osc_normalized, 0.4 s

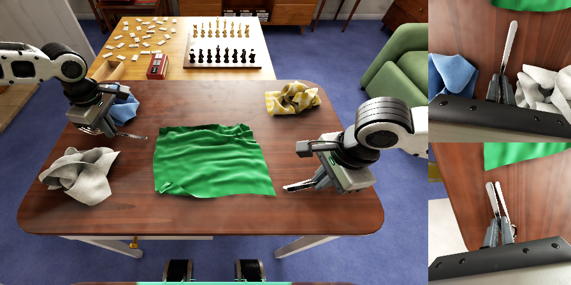R 303 -246 835, 0 0 -100, 99 16 0, 8. L 457 290 835, 0 0 -100, -99 17 0, 6. Base. Head 0 54. Camera 113 0 1260, 58 0 -81, 0 -100 0

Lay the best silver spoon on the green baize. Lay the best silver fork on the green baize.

[0.176, 0.357, 0.198, 0.002, -0.002, -0.065, 0.91, -0.032, 0.000, 0.248, 0.000, -0.005, 0.087, 0.93, 0.000, 0.000, 0.000, 0.000, 0.000]
